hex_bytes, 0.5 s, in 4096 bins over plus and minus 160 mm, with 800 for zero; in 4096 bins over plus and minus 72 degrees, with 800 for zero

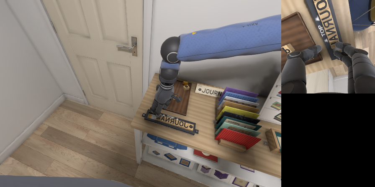R 114 596 431, 0 100 0, -70 0 -71, 40, tips 0 -32 176, 15 31 179, -15 30 178. Base. Camera 664, 0 73 68, 100 0 0

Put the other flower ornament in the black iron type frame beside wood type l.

7631587E37FF8039F4BA08008008008008097F4800800800800800800
